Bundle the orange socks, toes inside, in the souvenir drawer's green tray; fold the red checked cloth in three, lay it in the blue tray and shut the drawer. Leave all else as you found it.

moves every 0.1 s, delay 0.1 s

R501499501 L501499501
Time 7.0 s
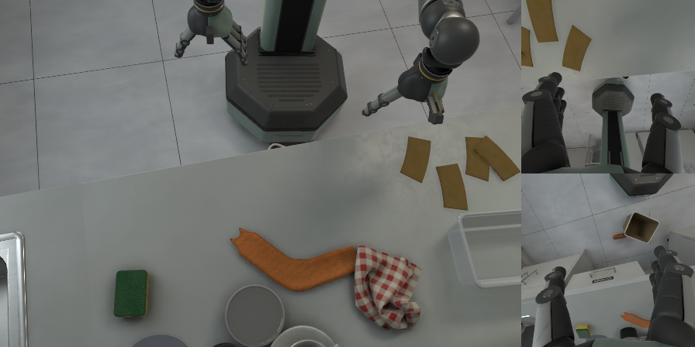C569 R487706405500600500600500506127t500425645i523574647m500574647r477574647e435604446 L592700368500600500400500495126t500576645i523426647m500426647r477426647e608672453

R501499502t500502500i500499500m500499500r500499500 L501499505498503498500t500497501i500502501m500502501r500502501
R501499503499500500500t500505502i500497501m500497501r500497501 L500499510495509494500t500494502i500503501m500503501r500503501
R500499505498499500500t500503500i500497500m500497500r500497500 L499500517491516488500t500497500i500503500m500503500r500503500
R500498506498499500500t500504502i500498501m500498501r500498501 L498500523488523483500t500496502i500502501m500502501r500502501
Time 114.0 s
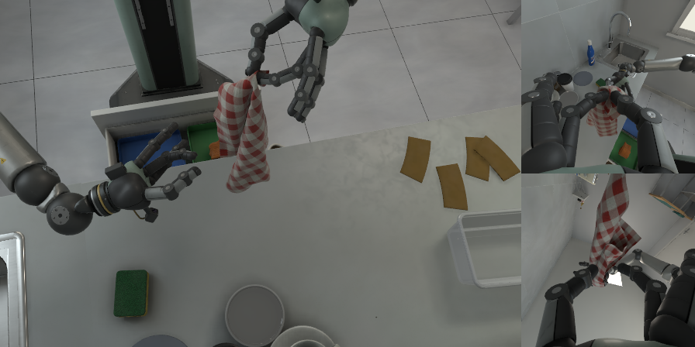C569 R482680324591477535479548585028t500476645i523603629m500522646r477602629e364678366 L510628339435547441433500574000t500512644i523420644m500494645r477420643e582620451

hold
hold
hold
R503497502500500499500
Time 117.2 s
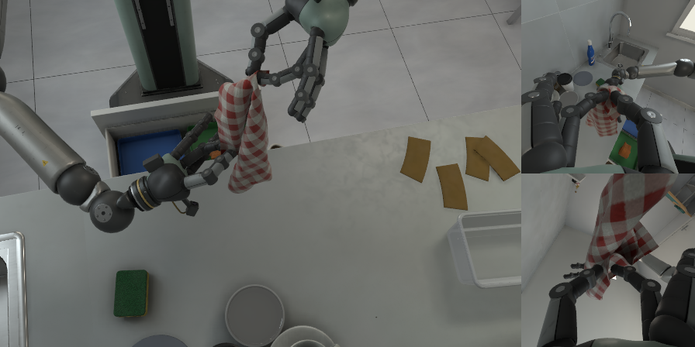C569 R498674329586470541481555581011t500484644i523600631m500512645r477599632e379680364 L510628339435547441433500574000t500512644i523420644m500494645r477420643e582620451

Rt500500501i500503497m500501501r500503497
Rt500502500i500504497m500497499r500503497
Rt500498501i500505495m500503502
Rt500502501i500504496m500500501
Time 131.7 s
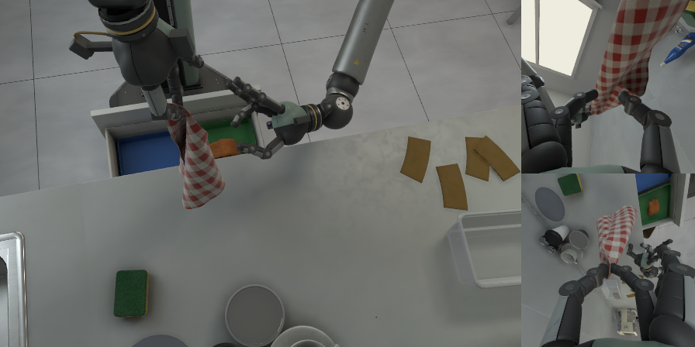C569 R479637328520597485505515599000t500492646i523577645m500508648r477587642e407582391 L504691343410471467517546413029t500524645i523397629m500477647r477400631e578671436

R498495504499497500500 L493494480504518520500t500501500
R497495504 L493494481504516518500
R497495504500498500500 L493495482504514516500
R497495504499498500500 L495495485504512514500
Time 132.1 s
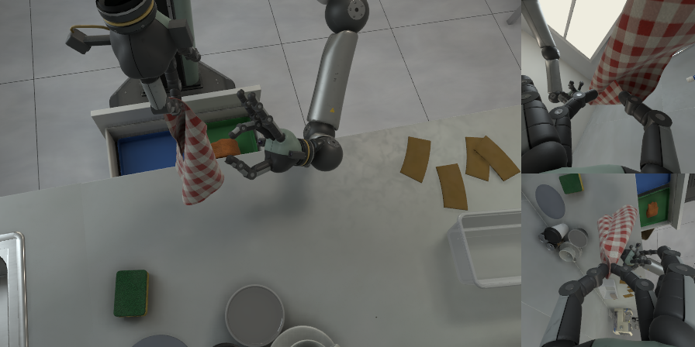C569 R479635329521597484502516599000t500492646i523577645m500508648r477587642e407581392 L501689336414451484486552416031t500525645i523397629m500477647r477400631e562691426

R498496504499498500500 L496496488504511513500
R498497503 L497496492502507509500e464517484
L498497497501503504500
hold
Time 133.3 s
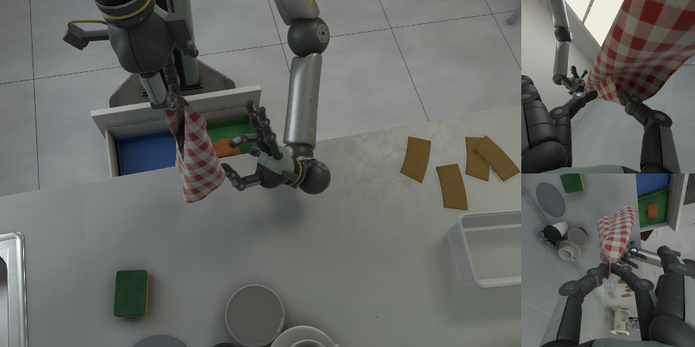C569 R479634330521597484500516599000t500492646i523577645m500508648r477587642e406580393 L500687331421439493466552422031t500525645i523397629m500477647r477400631e543705419

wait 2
L496497501
L493495500
L490493499
L489492499
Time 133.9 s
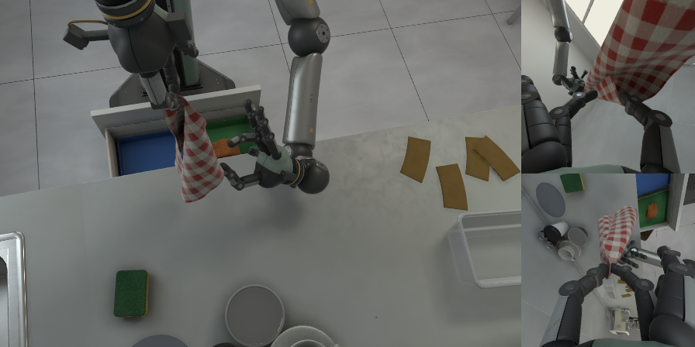C569 R479634330521597484500516599000t500492646i523577645m500508648r477587642e406580393 L499687331421439493466552422031t500525645i523397629m500477647r477400631e543704418

L487491499
L486490498
L486490498
L487491499t500499500
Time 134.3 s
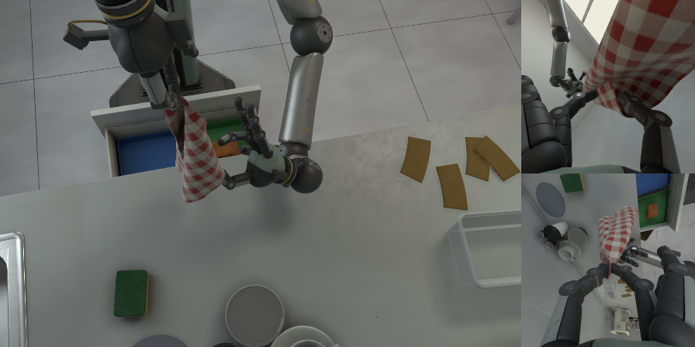C569 R479634330521597484500516599000t500492646i523577645m500508648r477587642e406580393 L494683330421439493466552422031t500525645i523397629m500477647r477400631e544702417

L490493500
L493494500
hold
L498498501
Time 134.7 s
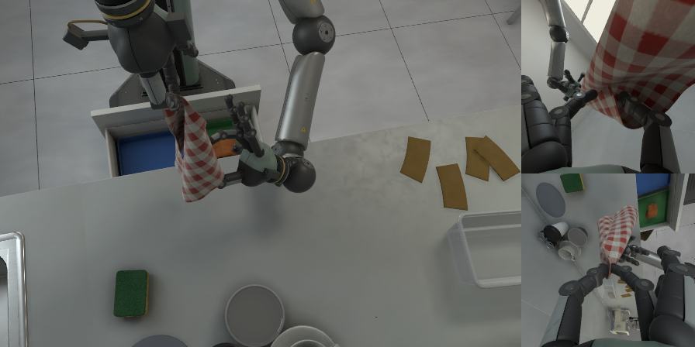C569 R479634330521597484500516599000t500492646i523577645m500508648r477587642e406580393 L490681330421439493466552422030t500525645i523397629m500477647r477400631e545700416

hold
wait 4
L499500502
hold
hold
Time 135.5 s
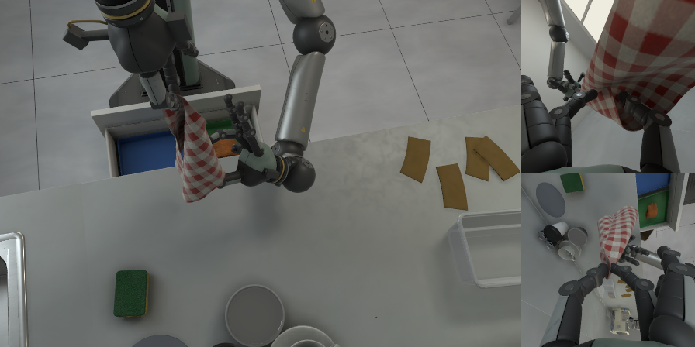C569 R479634330521597484500516599000t500492646i523577645m500508648r477587642e406580393 L490681330421439493466552422030t500524645i523397629m500477647r477400631e545700416

L498498501
Lt500498500m500502500r500497498
L499499501t500498499m500503499
L501501500t500494499i500502501m500508498r500500499
L501501500t500497500i500500499m500502500r500499499
L501500500t500496501i500499499m500503501
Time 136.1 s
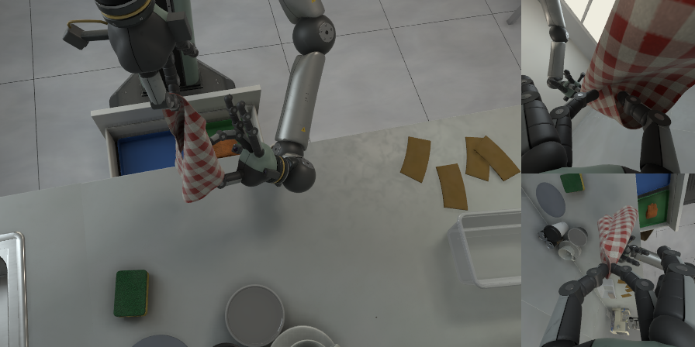C569 R479634330521597484500516599000t500492646i523577645m500508648r477587642e406580393 L491681330421439493467552422024t500522645i523398630m500480646r477399630e545700416

L501500500t500496500m500503501
L501500500t500496500m500504500
L500500501t500496499i500498498m500505499r500501501
Lt500499500i500498498m500501500r500501500
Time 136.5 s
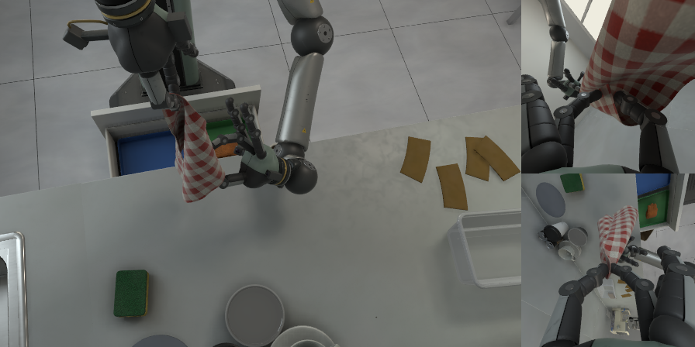C569 R479634330521597484500516599000t500492646i523577645m500508648r477587642e406580393 L492682329421439493466552422015t500517645i523399631m500484646r477397629e544701416

Lt500497499m500504499r500501500
Lt500494498i500501500m500509497r500505504
Lt500498500i500497497m500502500r500498499
Lt500497501m500502501
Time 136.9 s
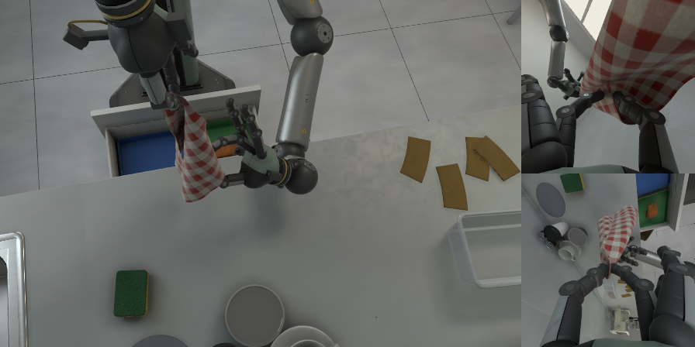C569 R479634330521597484500516599000t500492646i523577645m500508648r477587642e406580393 L492682329421439493466552422005t500513644i523402633m500491645r477400631e544701416

Lt500498501m500501502
Lt500497501m500503501
Lt500496500m500504500
Lt500495500m500505500
Lt500495500m500505500
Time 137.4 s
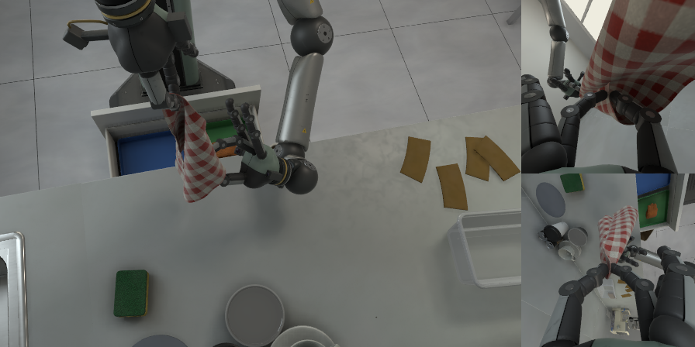C569 R479634330521597484500516599000t500492646i523577645m500508648r477587642e406580393 L492682329421439493466552422001t500511645i523401632m500492647r477397629e544701416

Lt500494500m500506500
Lt500493499m500508499
Lt500493497i500497497m500509496r500501501
Lt500488494i500500499m500518491r500504503
Lt500483491i500503503m500525486r500507506
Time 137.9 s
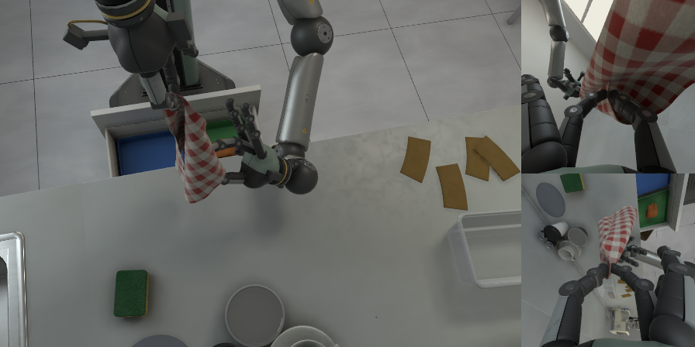C569 R479634330521597484500516599000t500492646i523577645m500508648r477587642e406580393 L492682329421439493466552422000t500509647i523401632m500493649r477397629e544701416

Lt500483492i500505504r500506505
Li500505504r500506505
Li500505504r500506505
Li500504503r500507505
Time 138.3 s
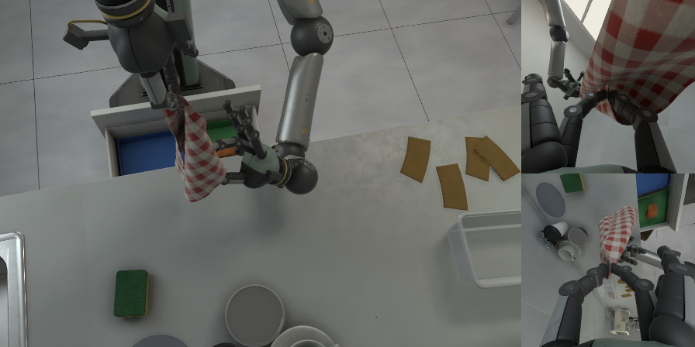C569 R479634330521597484500516599000t500492646i523577645m500508648r477587642e406580393 L492682329421439493466552422000t500509646i523407637m500493648r477405636e544701416

Li500503502
hold
hold
Li500501501
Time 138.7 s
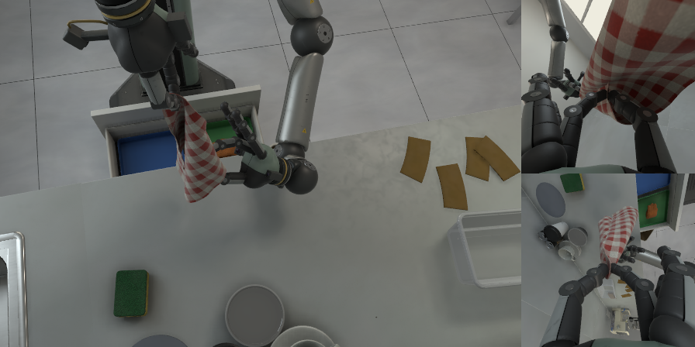C569 R479634330521597484500516599000t500492646i523577645m500508648r477587642e406580393 L492682329421439493466552422000t500509646i523411640m500493648r477413642e544701416

Li500502501
Li500501500
R499500500499498501500 L499498502501501501500
R499501498496494502500 L501497505503501504500
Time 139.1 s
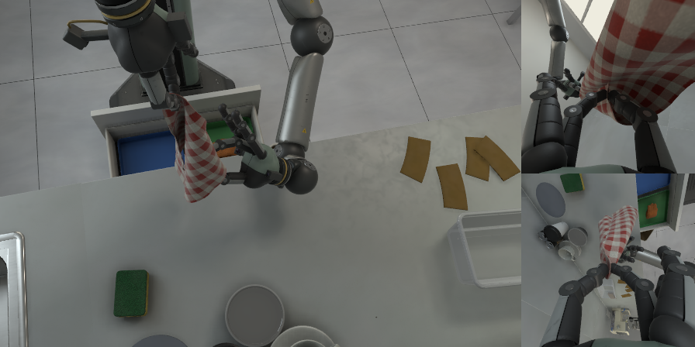C569 R479634330520597484498517599000t500492646i523577645m500508648r477587642e407580393 L492682329422438493466553422000t500509646i523416643m500493648r477414642e544701416

R500502495493488503500 L503496509506502507500
R499503492489482504500 L505494513509503510500
R500504490487478506500 L507493515512504513500
R500504488486477506500 L508493516513505514500
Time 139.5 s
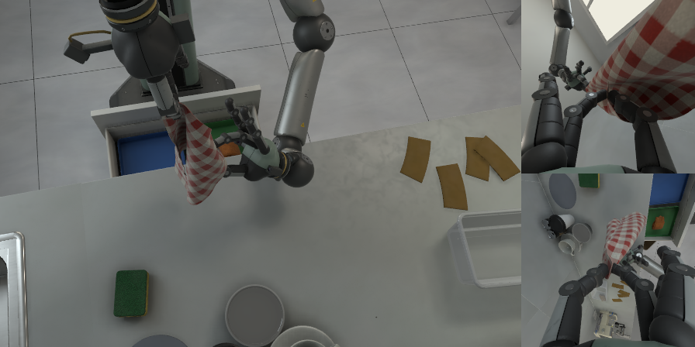C569 R479636326518595475473529592000t500492646i523577645m500508648r477587642e406579394 L495679334431429487455557431000t500509646i523417643m500493648r477414642e547705424

R502505488486477506500 L507493516512505514500
R502506488486476506500 L506492516512505514500
R504507488486476506500 L506491517513505514500e507508523
R506508489487476507500 L505491517513505514500e508505523
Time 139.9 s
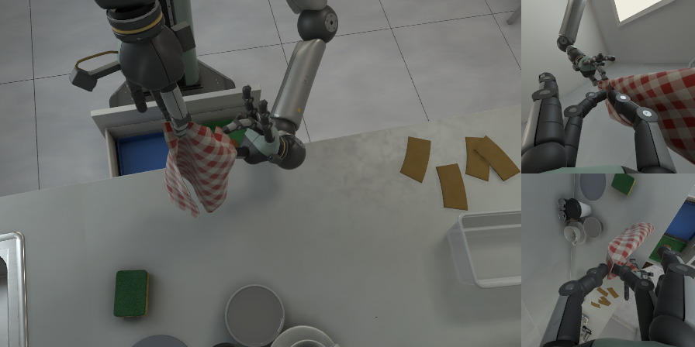C569 R481638320520591463440541569000t500492646i523577645m500508648r477587642e404578395 L499676340444420477439559447000t500509646i523417643m500493648r477414642e551710435

R509510489487476509500 L504491517513504515500e508505524
R512511489488477509500e510507495 L504491517513504515500e507505525
R514512490488477509500e511509493 L504491517513505514500
R516513490488476510500e511510492 L503490516513505514500
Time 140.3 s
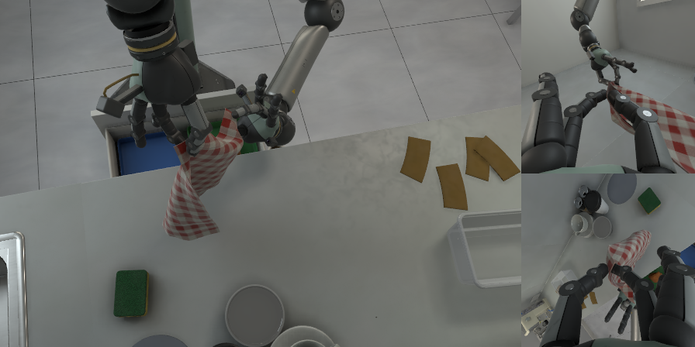C569 R485643315521587456418540540000t500492646i523577645m500508648r477587642e406579395 L501673346458417464425554462000t500509646i523417643m500493648r477414642e555711443

R516513491488476510500e512511492 L501490515513505515500
R518514493489476509500e513511493 L501490514513505515500
R521515495489476510500e514513491 L501490513513505514500
R524515496490476510500e518517489 L501490512512504514500
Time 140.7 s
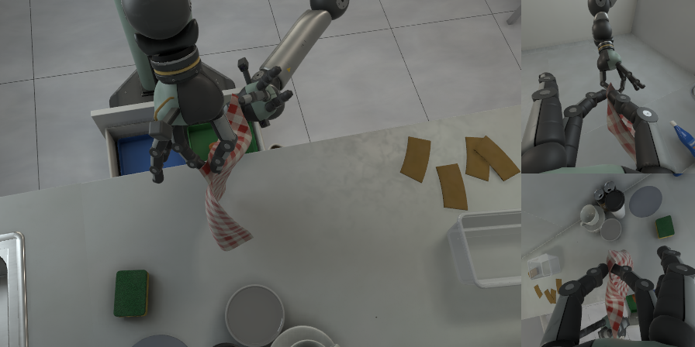C569 R493649311525584451404529502000t500492646i523577645m500508648r477587642e411583392 L503669351472418449413543478000t500509646i523417643m500493648r477414642e559711454

R527517497492475511500e520522487 L501491511513504515500
R528517498493476511500e523524489 L500492509513505515500
R529517500492476510500e524523492 L499491509513505514500
R529517501492476510500e525525494 L499492509512505514500
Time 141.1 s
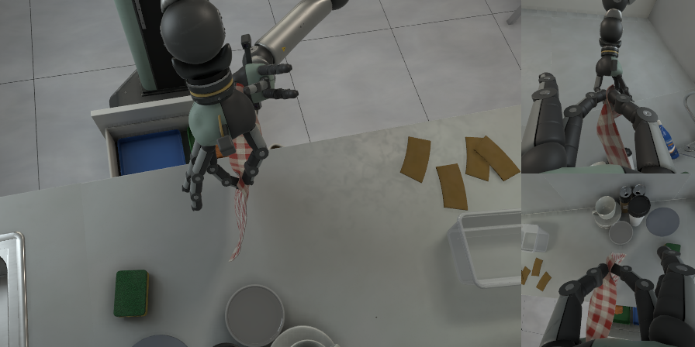C569 R506657309529583452407511464000t500492646i523577645m500508648r477587642e419591387 L505666355485426435404527492000t500509646i523417643m500493648r477414642e561710461

R525515501493478510500e524525495 L499492508511504512500
R519511501495483507500e520521496 L499494506509503509500
R512507500497489504500e514515498 L499495504506502506500
Re508508499
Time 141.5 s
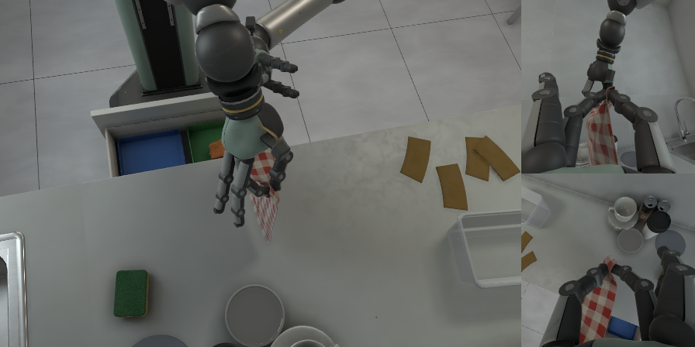C569 R517663308532583454422495438000t500492646i523577645m500508648r477587642e429601385 L505664358492436424401511501000t500509646i523417643m500493648r477414642e563709466

R499499501499499500500
hold
hold
hold
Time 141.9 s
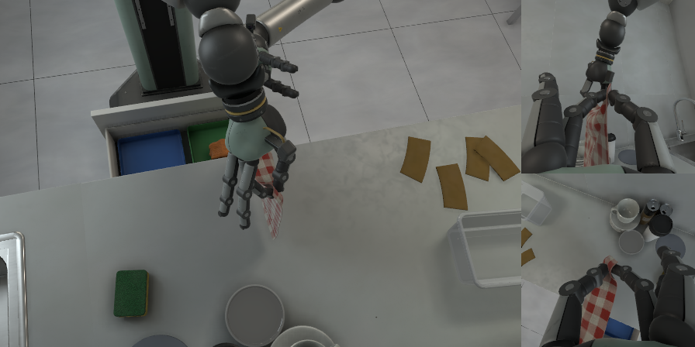C569 R517663308532583454423494437000t500492646i523577645m500508648r477587642e429601385 L505663358492436423401511501000t500509646i523417643m500493648r477414642e563709466

hold
hold
hold
R498499501
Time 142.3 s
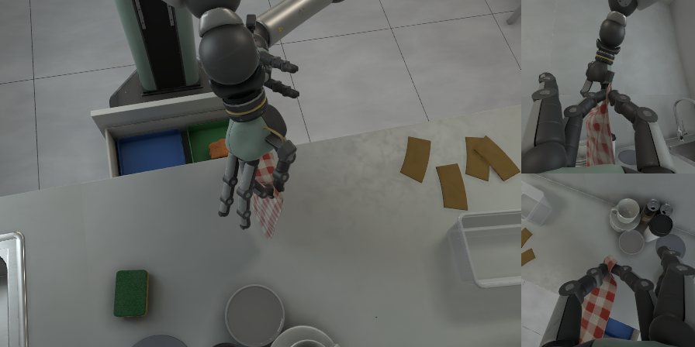C569 R517663308532583454423495437000t500492646i523577645m500508648r477587642e429601385 L505663358492436424401511501000t500509646i523417643m500493648r477414642e563709466

hold
hold
hold
hold
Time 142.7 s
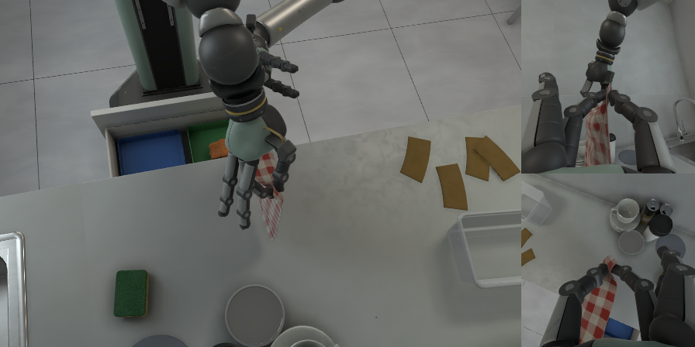C569 R517663308532583454423495437000t500492646i523577645m500508648r477587642e429601385 L505663358492436424401511501000t500509646i523417643m500493648r477414642e563709466

hold
hold
hold
hold
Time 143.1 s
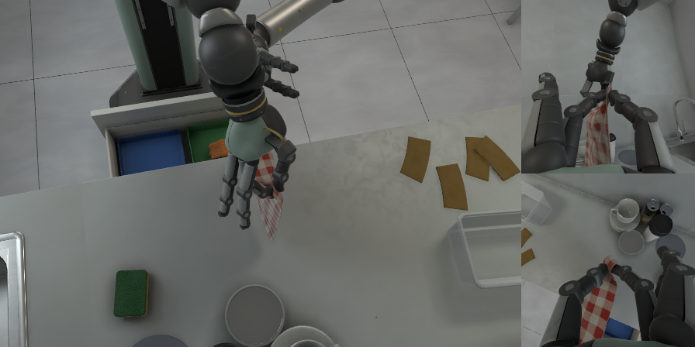C569 R517663308532583454423495437000t500492646i523577645m500508648r477587642e429601385 L505663358492436424401511501000t500509646i523417643m500493648r477414642e563709466

hold
hold
hold
hold
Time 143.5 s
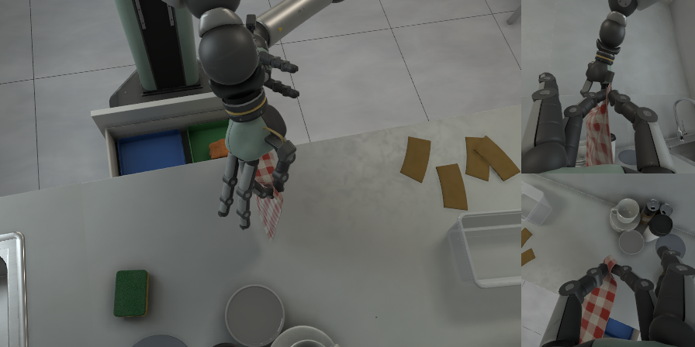C569 R517663308532583454423495437000t500492646i523577645m500508648r477587642e429601385 L505663358492436424401511501000t500509646i523417643m500493648r477414642e563709466

hold
hold
hold
hold
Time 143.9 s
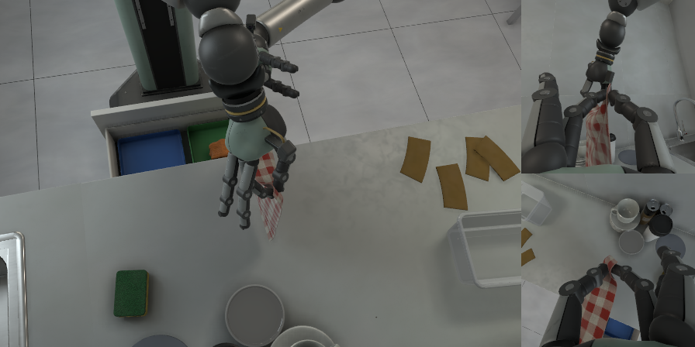C569 R517663308532583454423495437000t500492646i523577645m500508648r477587642e429601385 L505663358492436424401511501000t500509646i523417643m500493648r477414642e563709466

hold
hold
hold
hold
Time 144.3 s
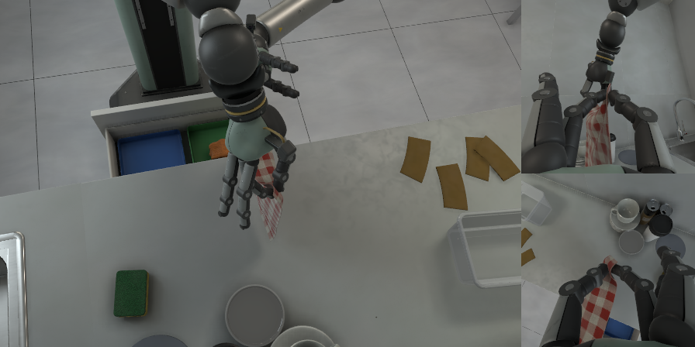C569 R517663308532583454423495437000t500492646i523577645m500508648r477587642e429601385 L505663358492436424401511501000t500509646i523417643m500493648r477413642e563709466

hold
hold
R492502499500501500500 L492502499501500500500
R484506496501502501500 L484506497503500500500
R474511493502503501500 L474511494505500500500
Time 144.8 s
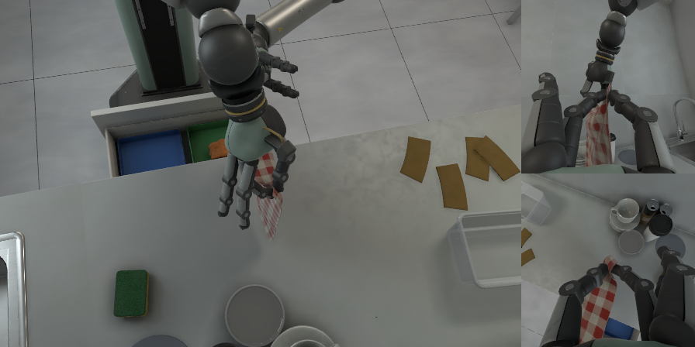C569 R516664308531583453422494438000t500492646i523577645m500508648r477587642e427601384 L503664357492437423401511501000t500509646i523417643m500493648r477413642e561711465

R467515491502504501500 L467514492506499500500
R463517490502504501500 L463516492507499500500
R463517491502504502500 L463518492507500500500
R465519492502505502500 L464519492508500500500
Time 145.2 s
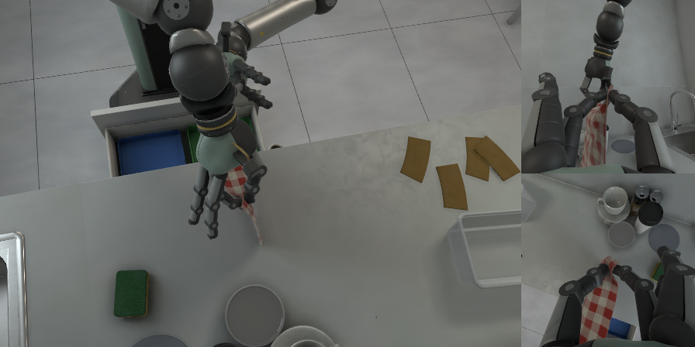C569 R502671304527585454419495442000t500492646i523577645m500508648r477587642e417600378 L489671354493444417401511501000t500509646i523417643m500493648r477413642e549720462

R465521491503506502500 L464520492509499500500e470517489
R465522491503506502500 L464521492510499500500e469516489
R466522491503505503500 L466522492510499500500e468515491
R468524492503505503500 L468523493511499500500e468513494
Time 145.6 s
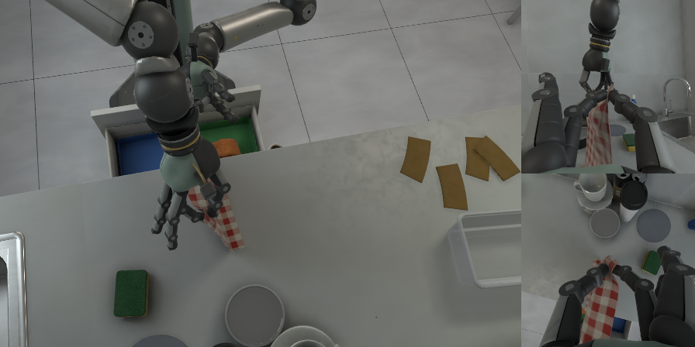C569 R487681300521587456414495449000t500492646i523577645m500508648r477587642e409602374 L474681350494456410401511502000t500509646i523417643m500493648r477413642e535727459

R470525493503505502500 L470523494511499500500e469511496
R472526493504505502500 L472525494512499500500e469509497
R474526493504504502500e489520485 L473527495513499501500e470508498
R476527494504504502500e491522485 L475526495513499501500
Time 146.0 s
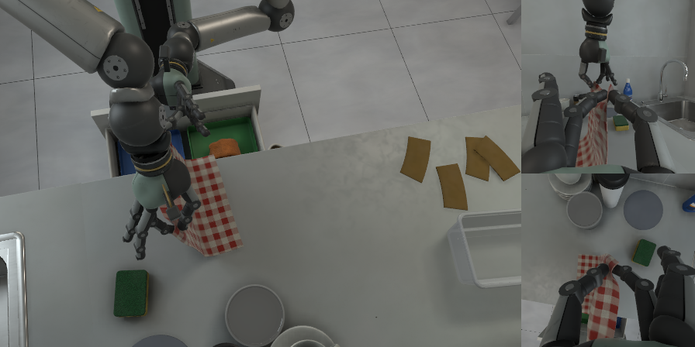C569 R475690298516590459411495454000t500492646i523577645m500508648r477587642e405605371 L463690348495470405401511501000t500509646i523417643m500493648r477413642e525730458

R476528494504504503500 L476527495513499500500
R479526495504504502500 L479525496512499500500
R483524496503503502500e495518492 L482523497510499500500
R486519497502502501500e495519491 L487518498508499500500
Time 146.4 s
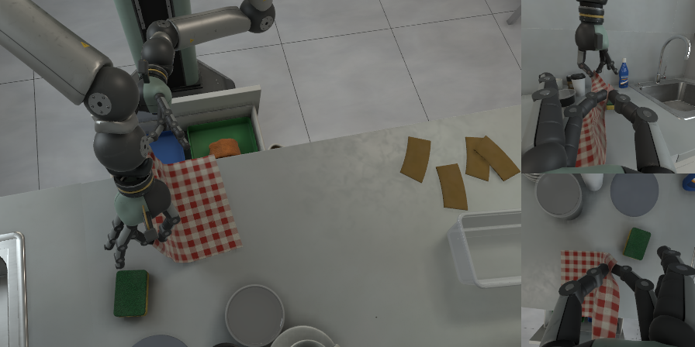C569 R465702295511593464409495459000t500492646i523577645m500508648r477587642e401612366 L453702346497488401401511502000t500509646i523417643m500493648r477413642e513733459

R491513498502501501500e497515494 L491513498506499500500
R495506500501501501500 L496506500
L499501501
hold
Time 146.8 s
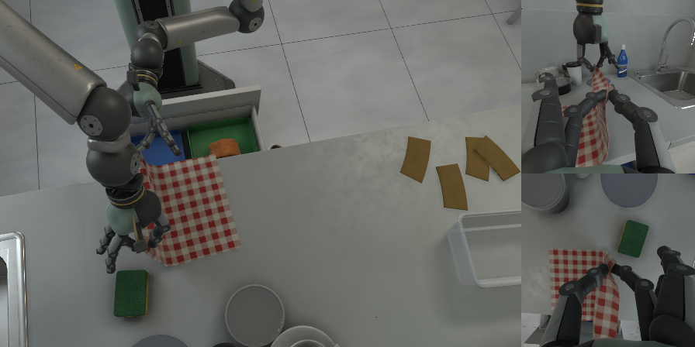C569 R461709294509594467408494461000t500492646i523577645m500508648r477587642e399618364 L449709345498496400401511501000t500509646i523417643m500493648r477413641e507734459

hold
hold
hold
R501498501
L501500501
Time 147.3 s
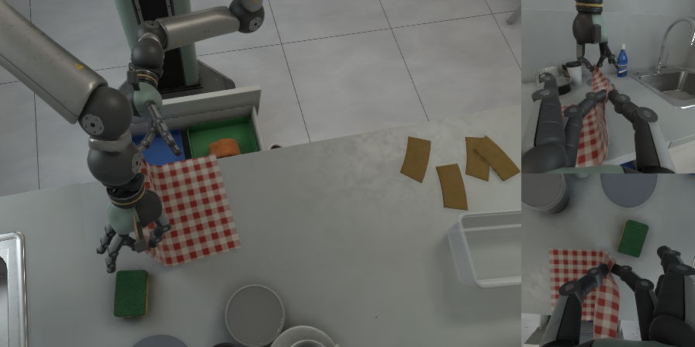C569 R461709294509594466408494461000t500492646i523577645m500508648r477587642e399618364 L449709345498496400401511501000t500509646i523417643m500493648r477413641e507734459

R501499501
hold
hold
L500499501
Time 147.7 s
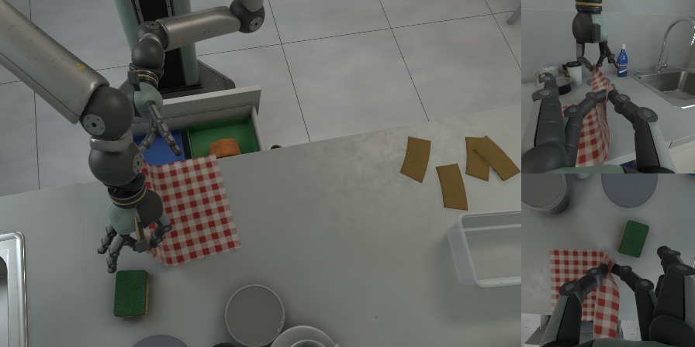C569 R462709294509594466408494461000t500492646i523577645m500508648r477587642e400618364 L449709345498496400401511501000t500509646i523417643m500493648r477413641e507734459

hold
R506496503499499499500 L505497502499500500500
R514493505499498499500 L512495504497500500500
R527490508498496499500 L522494507495501500500
R537489511497494499500 L531494510493501500500
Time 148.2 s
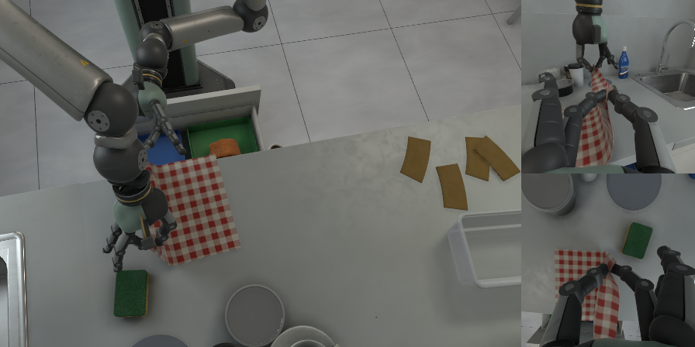C569 R465707295510593466409495459000t500492646i523577645m500508648r477587642e401617364 L452708345498494400401511501000t500509646i523417643m500493648r477413641e509734459

R543493513497493499500 L537498512e541492511
R541500513498493499500 L538503513499500500500e540491513
R537508513498493499500 L536507513503499500500e535490515
R535512513498494499500 L535511513505499500500
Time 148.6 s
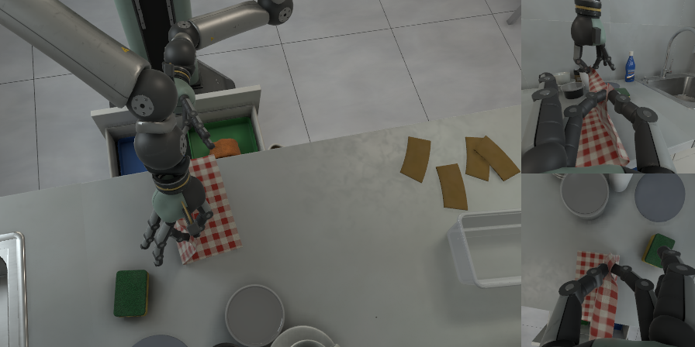C569 R486707300516592464414494449000t500493646i523577645m500508648r477587642e414619367 L470708350498491400401511501000t500509646i523417643m500493648r477413641e530730466

R533513513498495498500 L533513512505499500500
R532514512499495498500 L532514512505499500500
R528513511499495499500 L529513511505498499500
R524512510498495499500 L524512510504498499500
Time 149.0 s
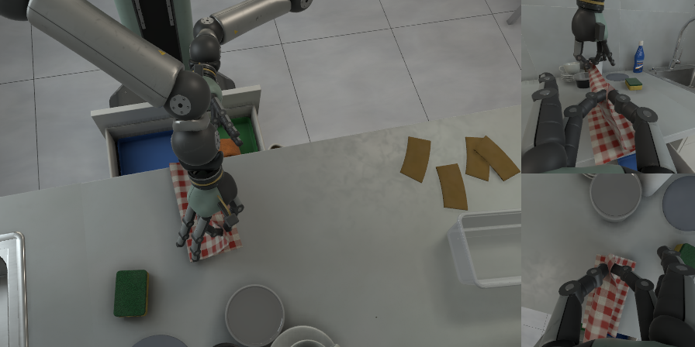C569 R499712304520591463418495443000t500493646i523577645m500508648r477587642e422624369 L483714354499497400401511501000t500509646i523417643m500493648r477413641e540725472

R521512509497496498500e513519502 L522511508503498499500
R520512508498497498500 L520511508502498499500
R516514506498497498500 L516513506503498499500
R510514505 L511514504504497499500e506496502
